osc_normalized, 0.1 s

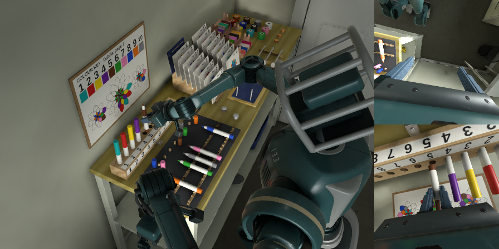R 636 -100 128, 80 0 -59, 0 100 1, 16. L 295 343 259, 0 0 -100, 0 100 0, 110. Base. Camera 61 661 1022, 33 -63 -70, -88 -47 0

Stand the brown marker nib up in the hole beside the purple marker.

[0.006, 0.003, 0.001, -0.002, -0.009, 0.001, 1.00, 0.000, 0.000, 0.000, 0.000, 0.000, 0.000, -1.00, 0.000, 0.000, 0.000]
